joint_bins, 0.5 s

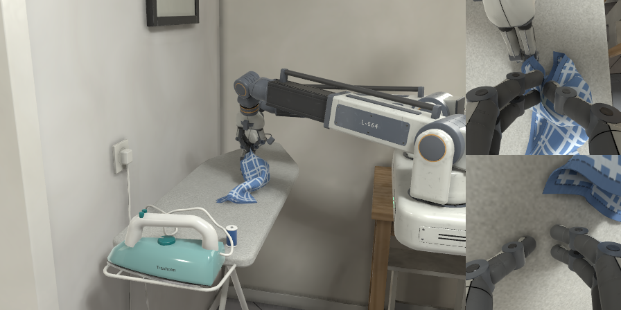R joints 20 87 191 19 -92 -110, 630 -296 902, 2 34 -94, 0 94 34, 14, tips 0 -16 146, 12 15 147, -12 15 147. L joints -28 96 187 21 -82 19, 597 -216 1015, 5 -43 -90, -99 11 -11, 0, tips 0 8 144, 12 -7 146, -12 -9 146. Torso joints 659. Camera 209 1355 1451, 27 -92 -28, -96 -28 0

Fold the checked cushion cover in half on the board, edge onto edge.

129 132 123 128 123 129 29 128 128 128 128 128 128 128 128 128 125 129 115 124 128 126 0 128 128 128 128 128 128 128 128 128 128
